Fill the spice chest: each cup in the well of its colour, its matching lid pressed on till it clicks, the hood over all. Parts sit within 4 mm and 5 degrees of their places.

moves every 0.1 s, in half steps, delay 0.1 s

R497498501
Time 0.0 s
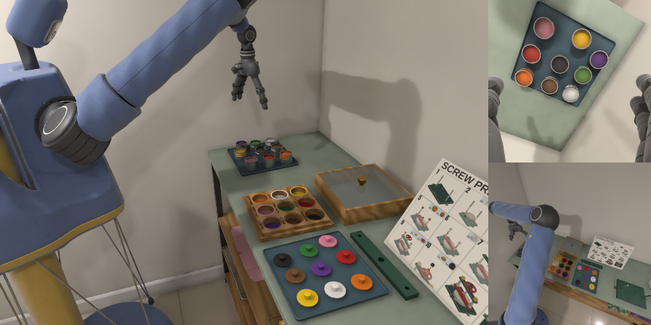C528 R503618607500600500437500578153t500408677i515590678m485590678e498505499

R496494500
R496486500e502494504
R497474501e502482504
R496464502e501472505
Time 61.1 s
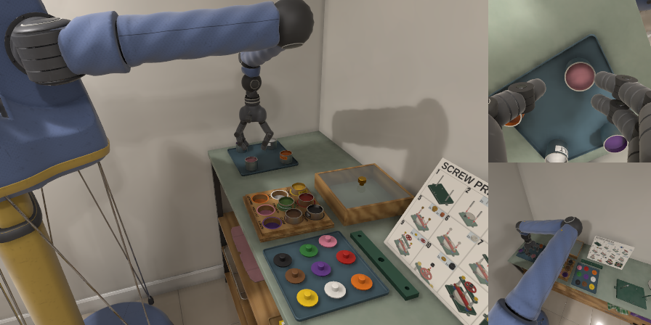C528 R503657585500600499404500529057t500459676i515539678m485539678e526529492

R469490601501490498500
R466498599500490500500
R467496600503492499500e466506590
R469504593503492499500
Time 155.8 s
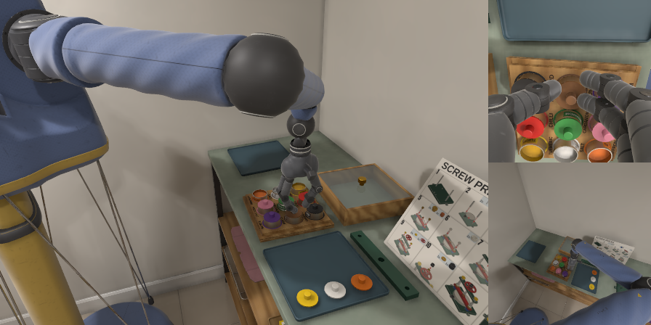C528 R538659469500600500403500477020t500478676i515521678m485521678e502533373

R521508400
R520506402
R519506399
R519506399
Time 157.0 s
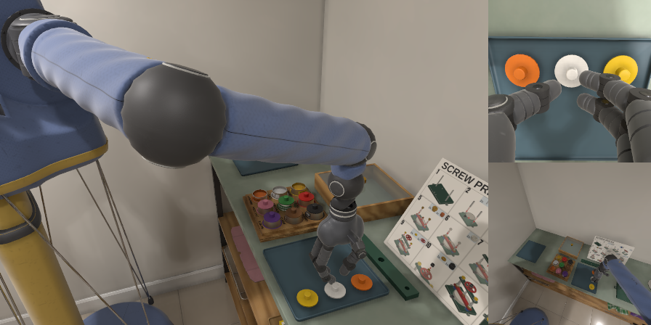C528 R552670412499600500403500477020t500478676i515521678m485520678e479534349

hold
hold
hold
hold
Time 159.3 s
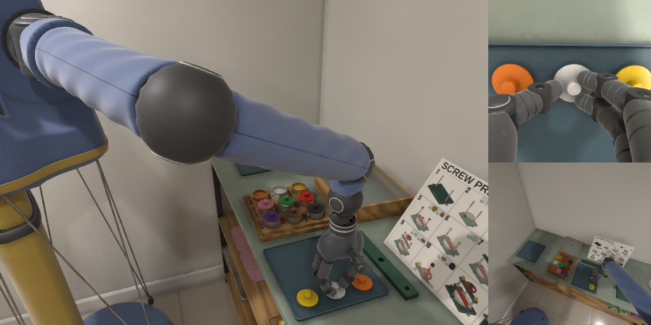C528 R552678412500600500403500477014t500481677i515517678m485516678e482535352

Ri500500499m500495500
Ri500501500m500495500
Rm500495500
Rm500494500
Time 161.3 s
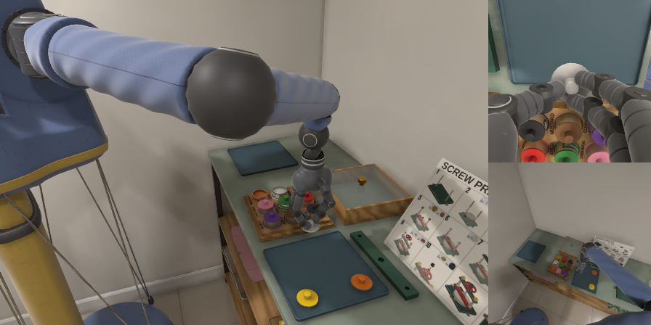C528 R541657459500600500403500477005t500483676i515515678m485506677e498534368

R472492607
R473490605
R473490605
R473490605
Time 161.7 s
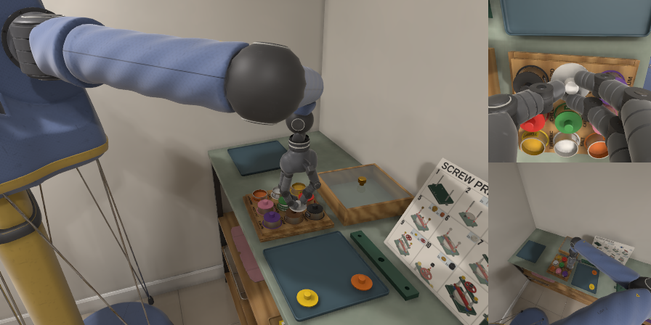C528 R535656483500600500403500477005t500483676i515515678m485506677e509536384

R471490604e557460595
R471492604e556454600
R472492614e551466608
R474504604
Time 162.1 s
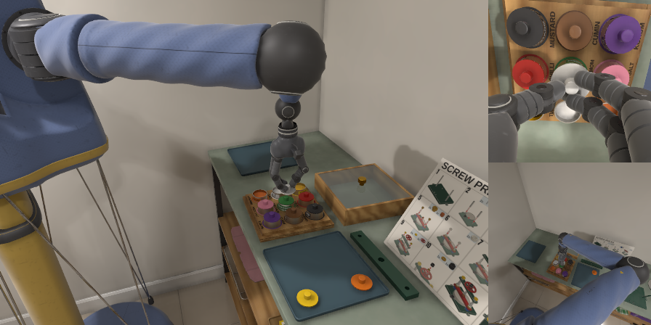C528 R529655506500600500403500477005t500483676i515515678m485506677e521530407

R478516583t500504499m500498499
R483520555m500499499
R488518530
R493512512
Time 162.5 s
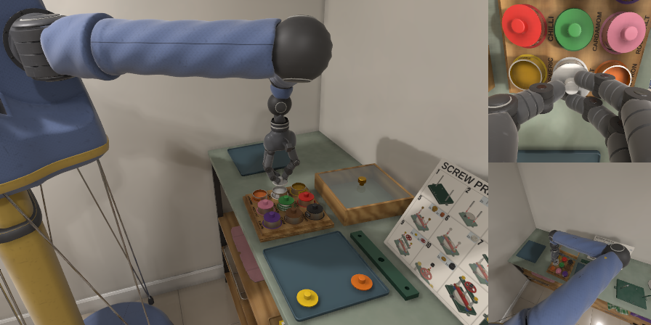C528 R526660519500600500403500477005t500483676i515515678m485506677e525533420

Rm500499500
R497496501
hold
R497498501
R499508502
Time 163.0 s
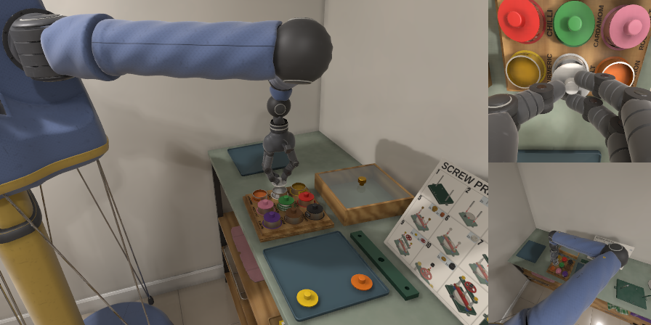C528 R526660520500600500403500477005t500483676i515515678m485506677e525533420

R499518502
R499524502
R497526501
R497520501
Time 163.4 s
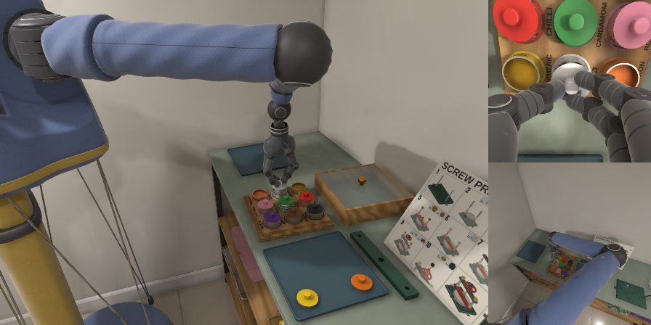C528 R526665520500600500403500477005t500483676i515515678m485506677e525536422

R497514501
R497510501
R497510501
R496514500t500504499i500494499m500498499
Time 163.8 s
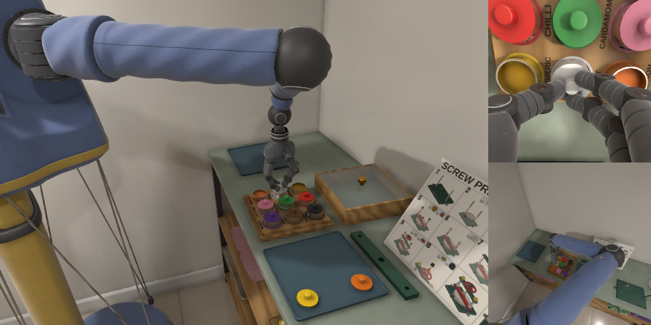C528 R526668520500600500403500477004t500484676i515515677m485506677e526537422

R496518500t500505499i500494499m500497499
Rt500506498e501502505
hold
R496506500
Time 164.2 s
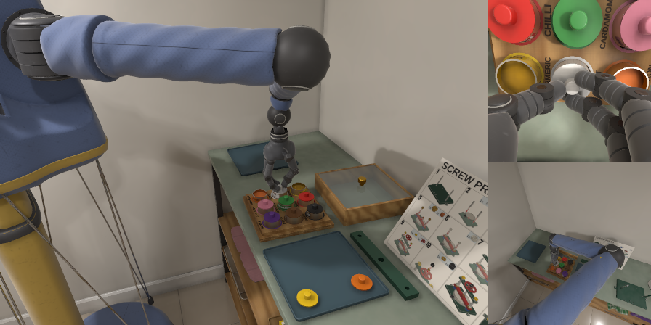C528 R526668520501600500403501477004t500484675i515515677m485505677e526536423

R496498500
R496496500
hold
hold
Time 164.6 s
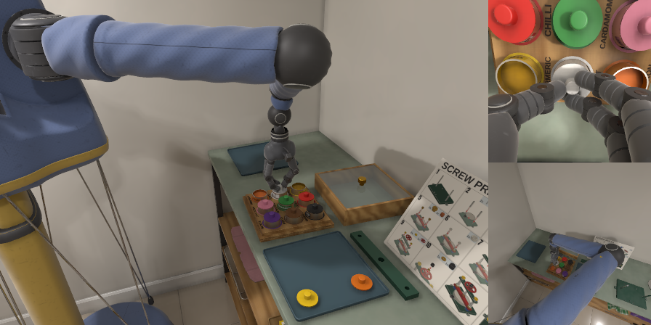C528 R526668520500600500403500477003t500484676i515515678m485505677e526536423

Rt500503499i500497499m500499499
Rt500501500i500501500m500501500
Rt500499500i500502500m500502500
Rt500497500i500503500m500503500
Rt500496500i500504500m500504500
Rt500496500i500504500m500505501
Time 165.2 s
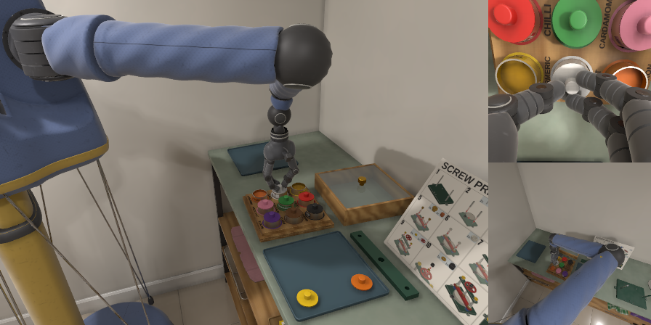C528 R526668520500600500403500477008t500482676i515517678m485507676e526536423

Rt500496500i500504500
Rt500498500i500503500m500502500
Ri500501500
hold
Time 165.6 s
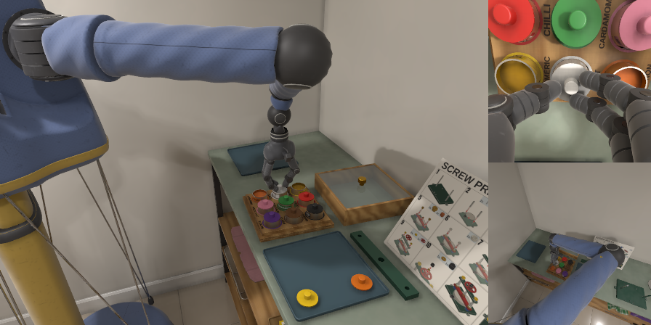C528 R526668520500600500403500477015t500478676i515521678m485511677e526536423

hold
R497496501
R497488501
R497476501t500501500i500499500m500506500
R502460489m500508501
R512448470m500507501
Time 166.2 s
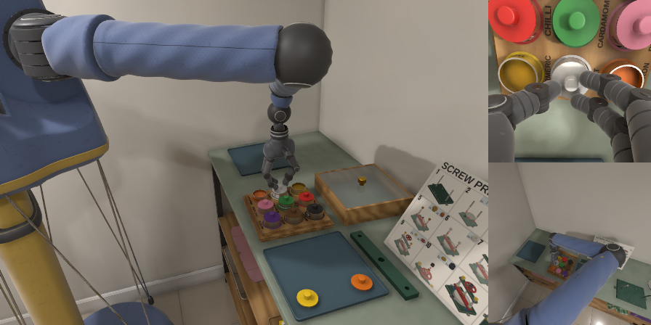C528 R526664519500600500403500477017t500479676i515520678m485515677e525534420

R522454445t500500501m500504501
R531476418t500499501
R538494404e468494417
R539504402m500501500
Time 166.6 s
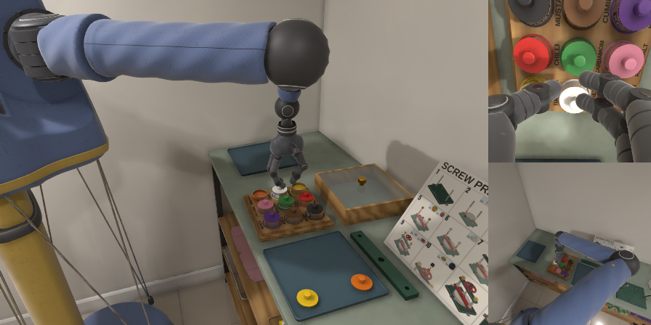C528 R533658503500600500403500477019t500479677i515520678m485519678e519531404

R539504405
R538504404
R539502402
R539502402
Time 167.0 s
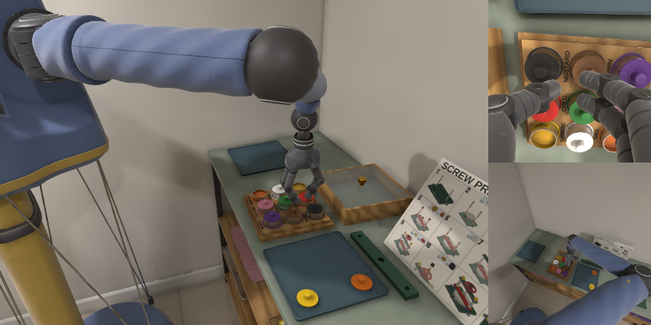C528 R543660481500600500403500477019t500479677i515520678m485520678e511532387

R539504402e464500443
R538504404e464498448
R539502405e461500448
R538504404
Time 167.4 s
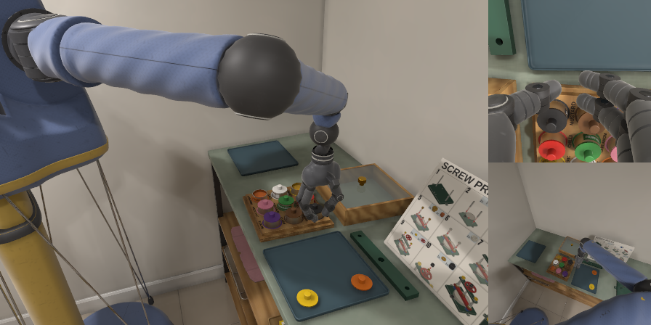C528 R553661460500600501403500477019t500479677i515520678m485520678e502532374

R539504402
R539502402
R538504404
R538508404
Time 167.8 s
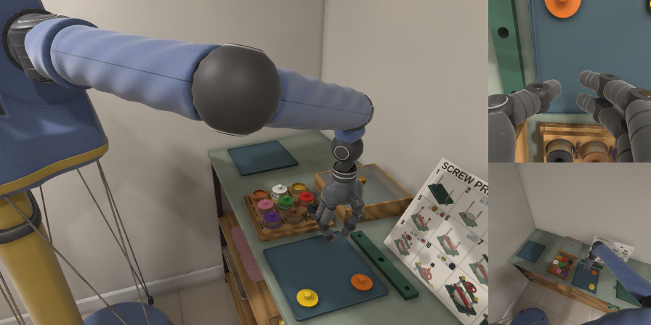C528 R562663438499600501403499477019t500479677i515520678m485520678e495533365

R537512408
R534520418
R524524437
R512522461
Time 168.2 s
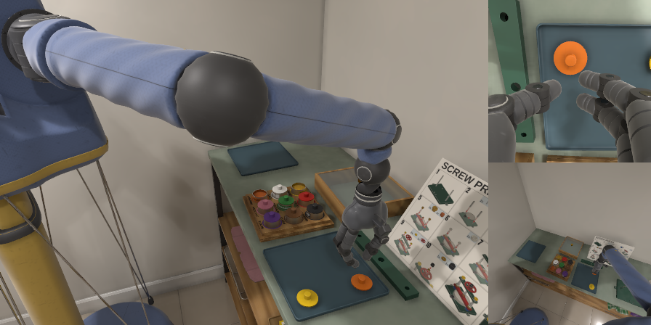C528 R570668420499600501403499477019t500479677i515520678m485520678e492534361

R504516482
hold
hold
hold
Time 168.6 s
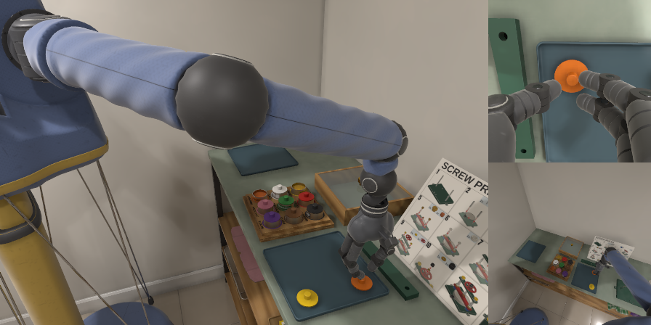C528 R571670418500600500403500477019t500479677i515520678m485520678e492535361

hold
R497506501
R497516501
R497524501
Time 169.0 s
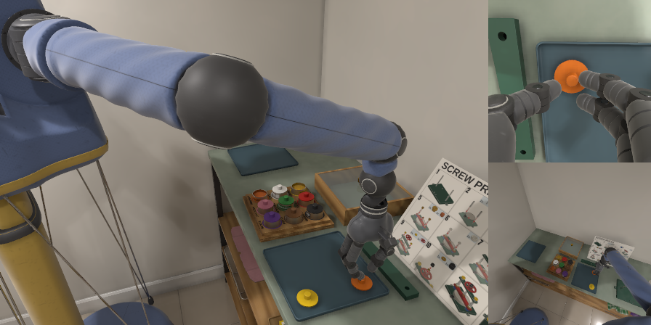C528 R571672418500600500403500477019t500479677i515520678m485520678e492535362

R496526500
R496522500e517500515
R497514501
R499504502
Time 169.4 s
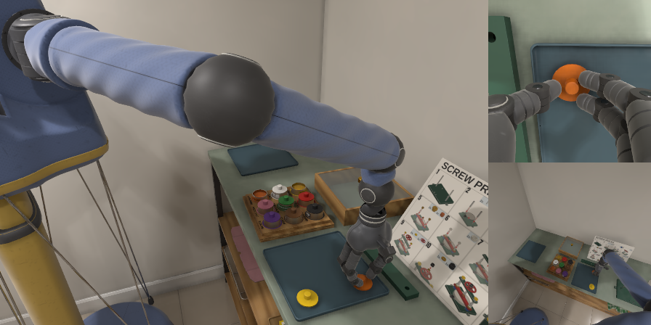C528 R571678418500600500403500477019t500479677i515520678m485520678e494535364

hold
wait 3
Rt500505500i500496500m500496500
hold
Rt500505500i500496500m500496500
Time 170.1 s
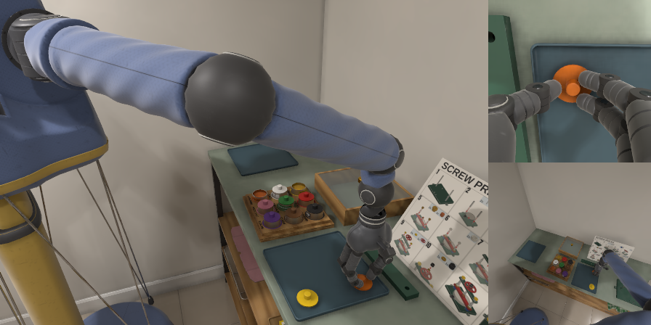C528 R571678418500600500403500477015t500481677i515518678m485518678e494535364

Rt500501500i500496500m500495500
Rt500499500i500496500
Ri500496500m500495500
Ri500496500m500495500
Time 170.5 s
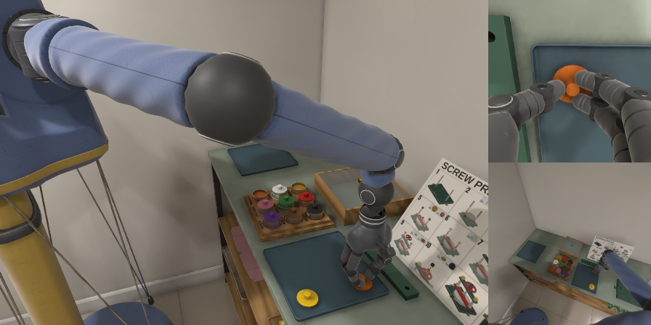C528 R571678418500600500403500477009t500482677i515514678m485514678e494535364

Ri500495500m500499500
Rt500502499i500500499m500499499
Rt500506498i500499499m500497499
Rt500507497i500498498m500496498
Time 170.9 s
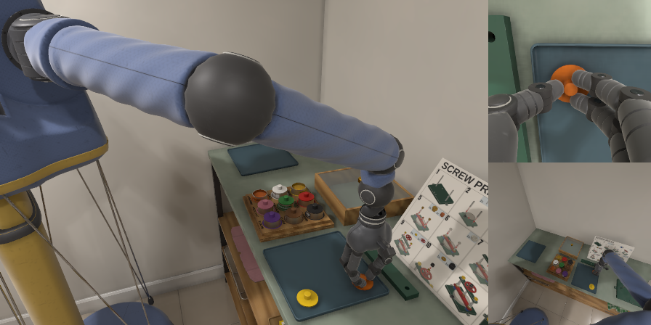C528 R571678418500600500403500477008t500482677i515512678m485512678e494535364

Rt500506498i500496499
R496488500
R496476500
R493456507
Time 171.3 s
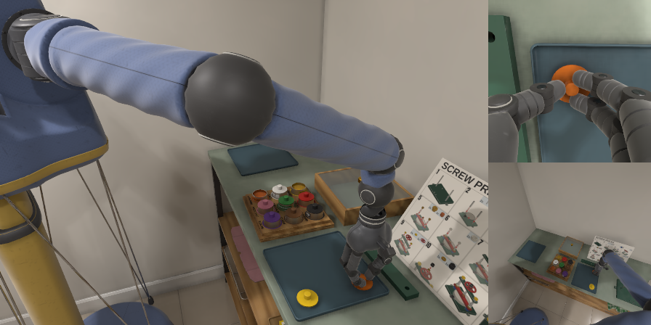C528 R571677418500600500403500477006t500484676i515513678m485511678e493535363

R486436519m500497499
R474432538
R461440560t500506498i500495498m500496499
R450454578i500494498
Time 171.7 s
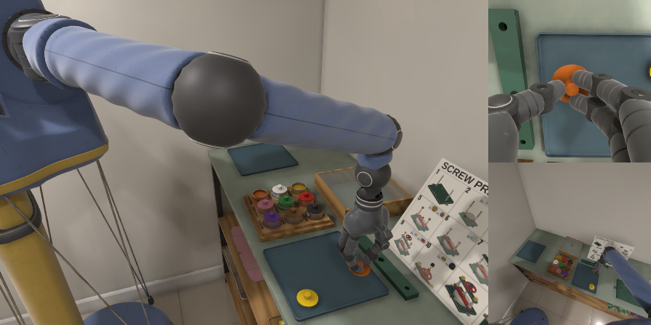C528 R567665424501600500403501477006t500484676i515512678m485511678e490534360

R445466586m500495498
R444478588t500507497
R443486589
R442492587t500506498m500497499e531494530
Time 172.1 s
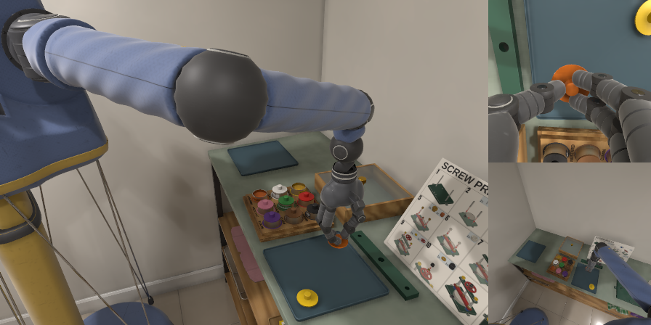C528 R556658442501600500403501477005t500484676i515512678m485510677e494533363

R442492587t500505498i500495498e533492534
R441490588
R441492588
R444490588
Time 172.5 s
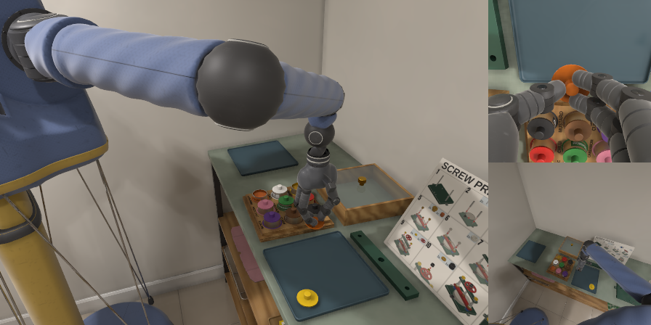C528 R543657461501600500403501477005t500484676i515512678m485510678e501532372

R442492587
R441492588e541494556
R443490589e541492560
R443490589e540498564
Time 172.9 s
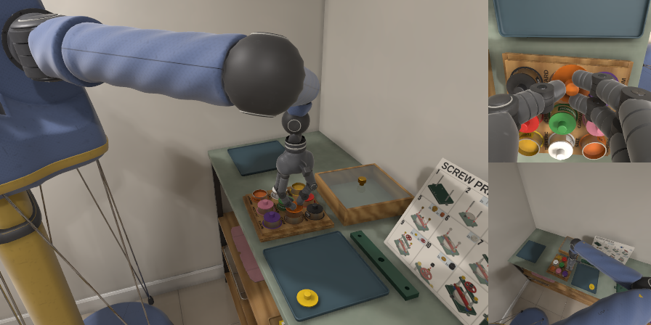C528 R531656481501600500403501477005t500484676i515512678m485510678e510531385

R442492587e540502569
R442494587e540500573
R441496588e539500578
R445502583e535504577
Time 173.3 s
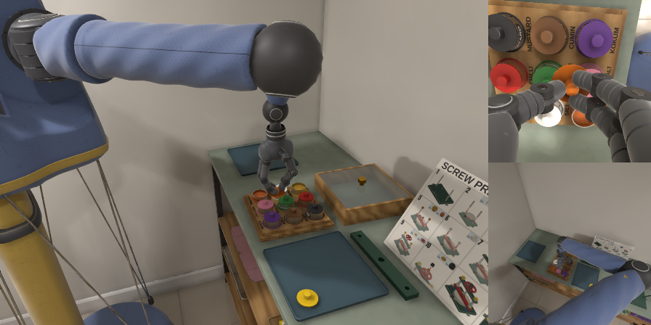C528 R518655500500600500403500477005t500484676i515512678m485510678e519531402

R450512575
R463518557
R476520535
R486514515
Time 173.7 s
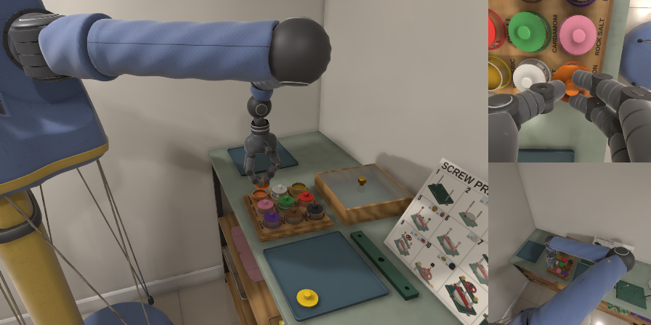C528 R509659514500600500403500477005t500484676i515512678m485510678e524533417

R492504505
hold
hold
hold
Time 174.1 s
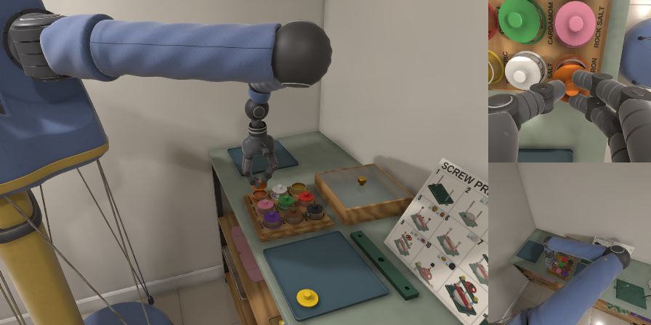C528 R508660515500600500403500477005t500484676i515512678m485510678e524534418

R497508501
R497520501
R497526501
R497526501
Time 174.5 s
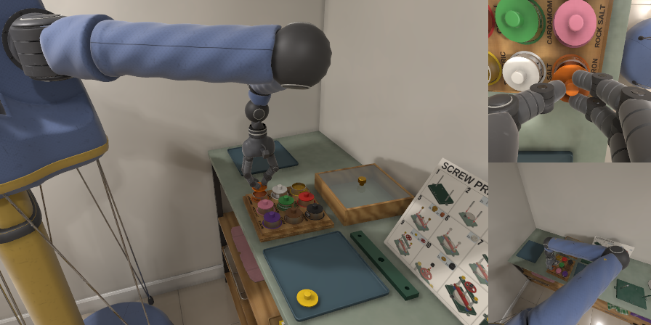C528 R508663516500600500403500477005t500484676i515512678m485510678e524536418

R498522499t500504499m500498500
R497516498
R497510501e500502500
R497508501
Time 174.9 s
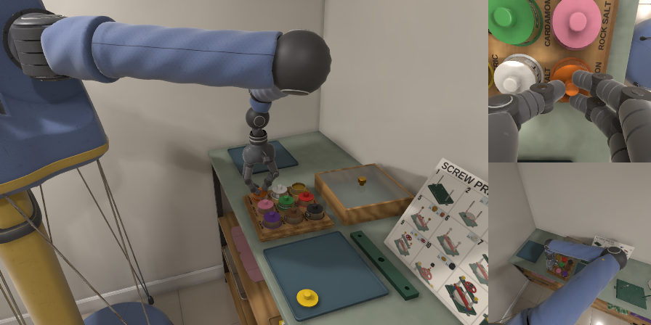C528 R508668515500600500403500477005t500484676i515512678m485510678e525537419

R497514501t500506498i500494498m500497499
R497516501
R497518498t500507497i500495498m500495498
R497516498
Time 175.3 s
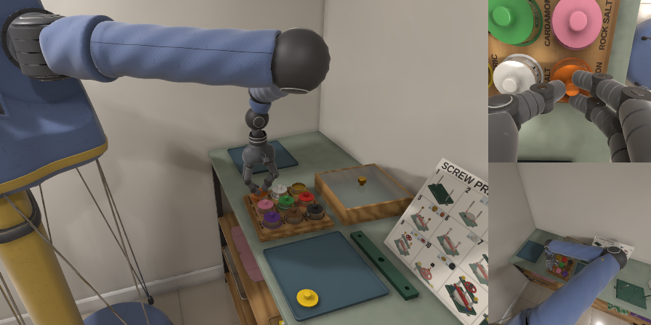C528 R508668515501600500403501477005t500484676i515512677m485510678e525538419

R496506500
R496498500
R496496500
Rt500507498
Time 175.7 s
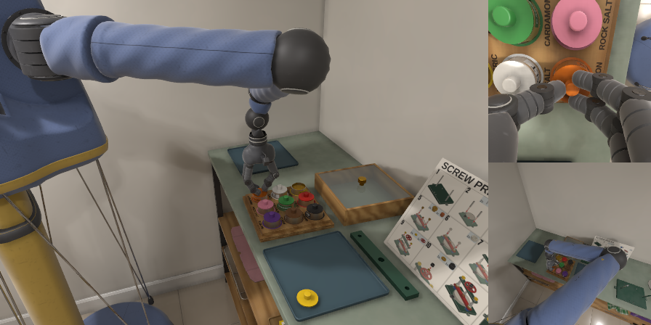C528 R508668515500600500403500477005t500484675i515512677m485510677e525538419

hold
Rt500506498
Ri500495499m500497499
Rt500504499i500496499
Rt500503499i500498499m500498499
Rt500501500i500499500m500499500
Rt500499500i500501500m500501500
Rt500497500i500503500m500503500
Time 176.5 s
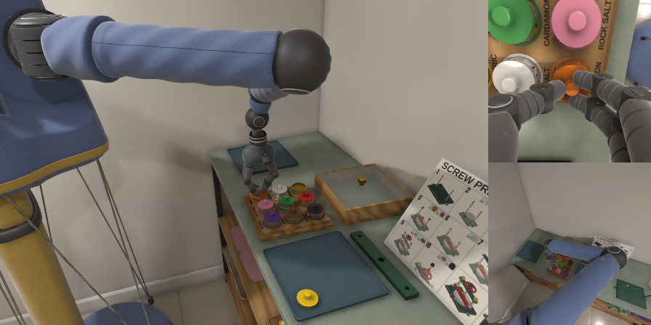C528 R508668515500600500403500477006t500483676i515513678m485510678e525537419

Rt500496500i500504500m500504500
Rt500496500i500505500m500505500
Rt500496500m500504500
Rt500496500
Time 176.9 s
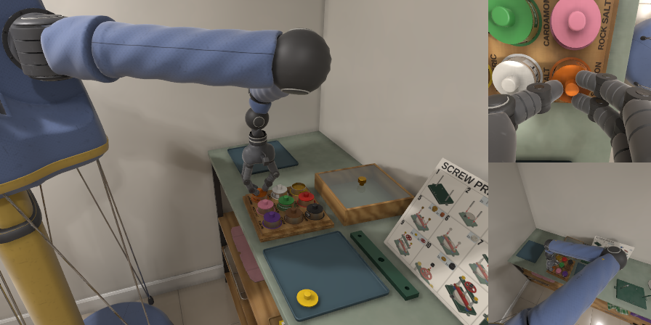C528 R508668515500600500403500477015t500480676i515518678m485515678e525537419

hold
hold
Rt500502500
R497496501t500503500
R497490501
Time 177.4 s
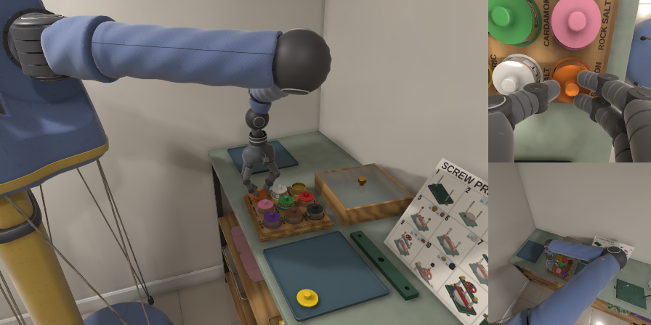C528 R508668515500600500403500477016t500479676i515518678m485516678e525537419

R497478501i500501500m500503500
R500464493t500500501m500504500
R503452472t500499500i500501500
R509452447t500499500
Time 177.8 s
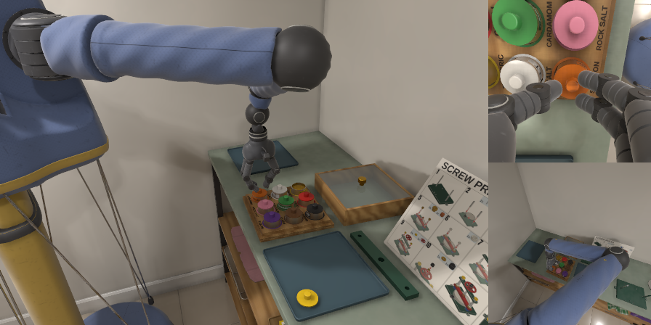C528 R509662513500600500403500477018t500479676i515519678m485519678e523535414

R516470421t500499500i500501500e465482411
R520492402
R521502396
R521504396
